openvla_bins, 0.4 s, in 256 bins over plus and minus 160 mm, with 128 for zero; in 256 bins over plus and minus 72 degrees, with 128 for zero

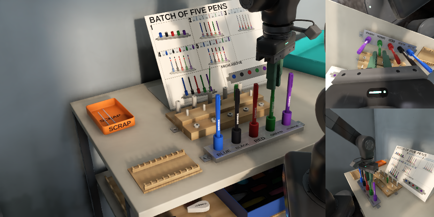R 277 -64 928, 7 88 47, -66 39 -64, 15. Camera 550, -7 -88 -47

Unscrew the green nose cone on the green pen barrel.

128 128 128 128 128 128 15
